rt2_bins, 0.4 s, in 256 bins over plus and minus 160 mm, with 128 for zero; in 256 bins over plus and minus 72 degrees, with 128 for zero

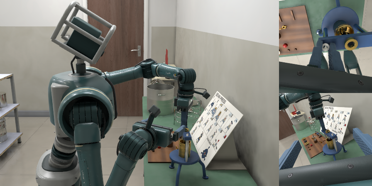R 300 -279 324, 60 79 -7, 80 -61 -3, 110. L 451 -21 223, -1 0 -100, -49 -87 0, 15. Base. Camera 88 -1098 655, 15 96 -26, 99 -15 0

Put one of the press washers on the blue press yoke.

0 128 128 128 128 128 128 0 124 127 127 128 128 128 231 128 128 128
